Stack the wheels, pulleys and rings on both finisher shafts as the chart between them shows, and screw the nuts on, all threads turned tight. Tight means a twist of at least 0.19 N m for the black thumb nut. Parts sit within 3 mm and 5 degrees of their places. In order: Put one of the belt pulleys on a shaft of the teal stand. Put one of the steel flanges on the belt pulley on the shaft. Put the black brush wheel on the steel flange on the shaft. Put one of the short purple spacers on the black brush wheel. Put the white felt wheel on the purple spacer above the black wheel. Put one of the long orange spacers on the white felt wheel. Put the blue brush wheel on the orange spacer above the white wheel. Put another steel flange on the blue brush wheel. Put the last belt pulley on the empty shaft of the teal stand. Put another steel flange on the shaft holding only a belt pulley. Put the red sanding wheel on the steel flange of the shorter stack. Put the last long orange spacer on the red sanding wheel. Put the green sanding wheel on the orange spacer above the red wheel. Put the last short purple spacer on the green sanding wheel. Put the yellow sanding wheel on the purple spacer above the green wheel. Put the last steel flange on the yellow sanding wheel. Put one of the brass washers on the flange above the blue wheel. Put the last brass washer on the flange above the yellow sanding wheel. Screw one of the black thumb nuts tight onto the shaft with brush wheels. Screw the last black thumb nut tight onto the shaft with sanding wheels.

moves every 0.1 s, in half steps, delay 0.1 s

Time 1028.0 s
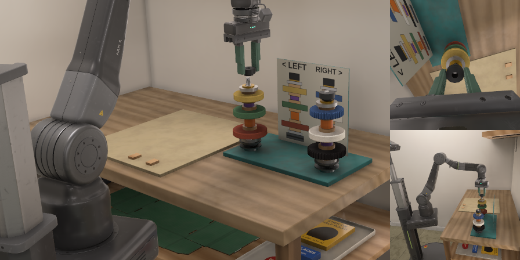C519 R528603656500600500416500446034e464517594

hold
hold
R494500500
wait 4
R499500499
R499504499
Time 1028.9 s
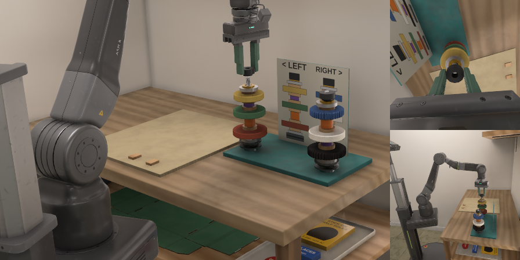C519 R527603656500600500416500446034e464517594

R499506499
R499506499
R499506499
R499506499
R497506500
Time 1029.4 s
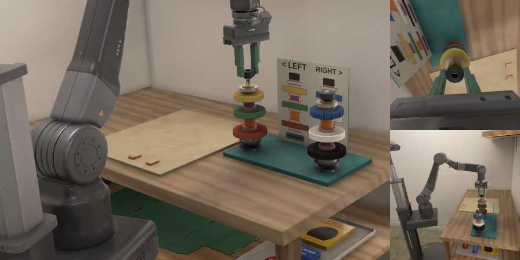C519 R527604656500600500416500446034e464517594

R496506498
R497506497
R499506499
R499506499
R499506499
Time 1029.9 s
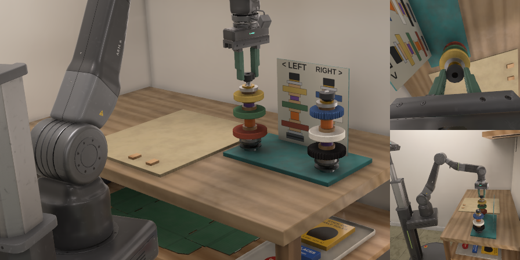C519 R527606656500600500416500446034e464517595

hold
hold
R496500498500522500500
R496500498500548500500
R496500498500578500500
